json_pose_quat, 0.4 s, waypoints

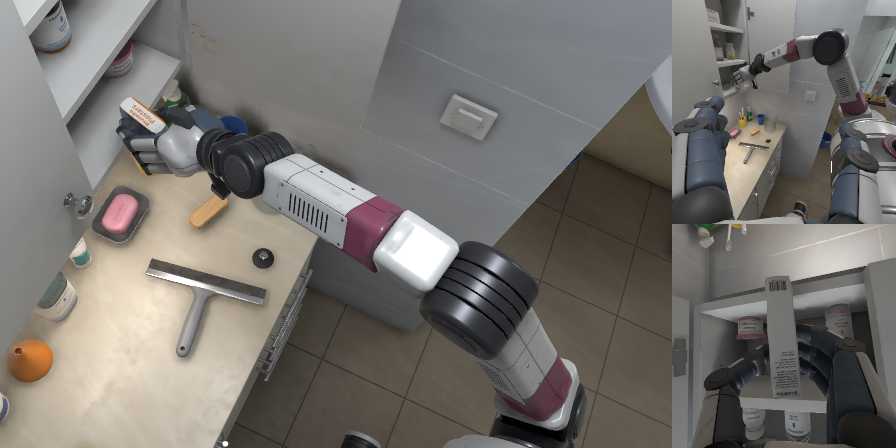R 729 -345 525, 83 -17 -53, 20 98 0, 22, tips 0 -20 144, 23 19 146, 0 19 147, -23 19 146. L 276 139 650, 32 -95 -7, -95 -32 0, 126, tips 0 76 145, 23 -74 147, 0 -74 147, -23 -74 147. Camera 377 73 1423, 5 -41 -91, -91 -40 13
{"right": {"position": [0.729, -0.345, 0.525], "rotation": [0.483, 0.090, 0.869, -0.049], "gripper": 0.022, "thumb": [0.000, -0.020, 0.144], "index": [0.023, 0.019, 0.146], "middle": [0.000, 0.019, 0.147], "ring": [-0.023, 0.019, 0.146]}, "left": {"position": [0.276, 0.139, 0.650], "rotation": [0.400, 0.594, -0.426, 0.553], "gripper": 0.126, "thumb": [0.000, 0.076, 0.145], "index": [0.023, -0.074, 0.147], "middle": [0.000, -0.074, 0.147], "ring": [-0.023, -0.074, 0.147]}}

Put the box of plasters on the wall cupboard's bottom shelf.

{"right": {"position": [0.785, -0.357, 0.522], "rotation": [0.483, 0.090, 0.870, -0.049], "gripper": 0.007, "thumb": [0.000, -0.013, 0.142], "index": [0.023, 0.015, 0.145], "middle": [0.000, 0.015, 0.145], "ring": [-0.023, 0.015, 0.145]}, "left": {"position": [0.277, 0.138, 0.650]}}
